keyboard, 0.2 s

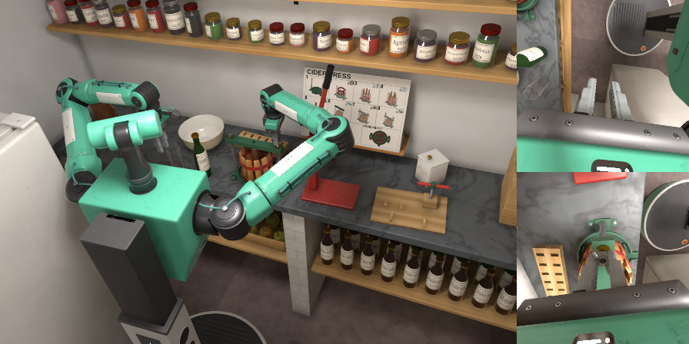R -47 1104 1389, 0 100 -1, -30 -1 -95, 17. L -438 941 1204, 2 100 -1, -45 0 -89, 21. Base. Camera 1341, -7 67 74, 99 11 0

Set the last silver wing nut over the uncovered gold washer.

R> f5 x17
